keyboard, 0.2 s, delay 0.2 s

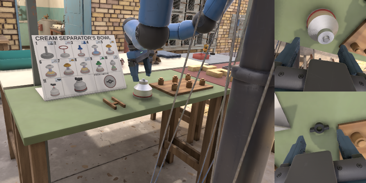R 44 308 1182, 0 100 0, 82 0 58, 74. L 38 264 1007, 28 96 5, 57 -20 79, 91. Base. Camera 379, 2 33 95, 100 -6 0

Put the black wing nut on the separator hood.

R> f2 L> a6 f4 s9 q10 l9 z3
